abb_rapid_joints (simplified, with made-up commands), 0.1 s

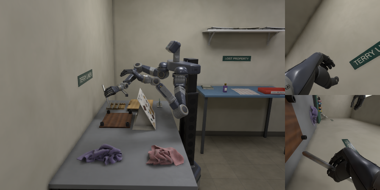R joints 41 96 -121 85 105 21 -54, 671 -112 1006, 86 8 -50, 16 90 41, 12, tips 15 30 124, 21 58 126, 4 57 125, -12 57 121, -29 56 109. L joints 66 53 -47 112 38 -34 14, 579 319 1245, 92 -8 -38, -37 3 -93, 34, tips 15 -22 124, 21 -71 126, 4 -71 125, -12 -72 122, -27 -74 109. Torso joints 564. Base. Camera 821 1857 1508, -24 -94 -24, -97 24 0
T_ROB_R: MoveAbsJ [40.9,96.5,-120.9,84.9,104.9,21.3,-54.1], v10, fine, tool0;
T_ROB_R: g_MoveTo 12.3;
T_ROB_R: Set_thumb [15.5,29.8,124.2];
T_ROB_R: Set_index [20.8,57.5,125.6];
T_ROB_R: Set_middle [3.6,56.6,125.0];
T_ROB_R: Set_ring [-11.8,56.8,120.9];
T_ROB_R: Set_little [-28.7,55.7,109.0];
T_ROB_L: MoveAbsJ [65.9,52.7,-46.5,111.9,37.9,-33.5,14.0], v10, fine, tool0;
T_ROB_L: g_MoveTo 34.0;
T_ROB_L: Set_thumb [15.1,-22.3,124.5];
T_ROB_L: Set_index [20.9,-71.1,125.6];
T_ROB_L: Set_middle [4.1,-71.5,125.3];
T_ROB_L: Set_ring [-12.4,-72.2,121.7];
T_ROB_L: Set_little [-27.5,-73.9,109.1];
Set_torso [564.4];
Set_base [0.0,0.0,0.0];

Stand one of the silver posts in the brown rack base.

T_ROB_R: MoveAbsJ [32.8,95.9,-121.2,79.5,100.8,20.0,-55.5], v400, fine, tool0;
T_ROB_R: g_MoveTo 0.0;
T_ROB_R: Set_thumb [14.8,47.4,118.4];
T_ROB_R: Set_index [20.6,47.4,122.4];
T_ROB_R: Set_middle [4.0,52.2,123.0];
T_ROB_R: Set_ring [-12.6,55.6,120.4];
T_ROB_R: Set_little [-28.9,55.3,108.8];
T_ROB_L: MoveAbsJ [65.9,52.7,-46.5,111.9,38.0,-33.5,14.0], v10, fine, tool0;
T_ROB_L: g_MoveTo 33.7;
T_ROB_L: Set_thumb [15.2,-22.4,124.5];
T_ROB_L: Set_index [20.9,-71.3,125.7];
T_ROB_L: Set_middle [4.1,-71.8,125.4];
T_ROB_L: Set_ring [-12.4,-72.1,121.7];
T_ROB_L: Set_little [-27.4,-74.1,109.3];
Set_base [0.2,0.0,0.0];
